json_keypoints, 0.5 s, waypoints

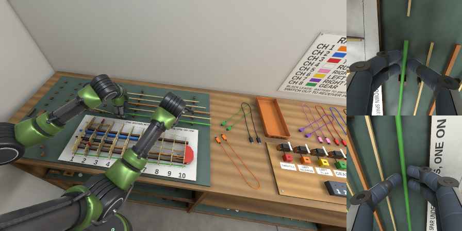R 667 -345 40, 14 3 -99, -97 -19 -14, 8, tips 0 -13 146, 12 12 147, -12 13 147. L 620 -99 39, 0 0 -100, 98 19 0, 9, tips 0 13 146, 12 -13 147, -12 -13 147. Base. Camera 225 -468 650, 59 17 -79, 33 -94 4
{"right": {"points": [650.3, -348.0, 159.2, 680.2, -342.2, 42.3, 652.9, -347.5, 38.4], "thumb": [0.0, -12.5, 146.3], "index": [11.5, 12.3, 147.1], "middle": [-11.5, 12.9, 146.8]}, "left": {"points": [619.4, -98.7, 159.0, 633.9, -96.2, 39.1, 605.6, -101.6, 39.0], "thumb": [0.0, 13.2, 146.0], "index": [11.5, -12.8, 147.3], "middle": [-11.5, -12.7, 147.0]}, "base": [0.0, 0.0, 0.000]}

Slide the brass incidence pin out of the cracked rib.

{"right": {"points": [650.3, -348.5, 164.9, 681.5, -341.7, 48.3, 652.5, -347.3, 44.0], "thumb": [0.0, -13.3, 146.3], "index": [11.5, 13.1, 147.2], "middle": [-11.5, 12.6, 146.7]}, "left": {"points": [619.6, -99.4, 165.2, 634.8, -96.7, 45.2, 605.0, -102.4, 45.1], "thumb": [0.0, 13.9, 146.0], "index": [11.5, -13.2, 146.3], "middle": [-11.5, -12.2, 146.9]}, "base": [0.0, -0.1, 0.000]}
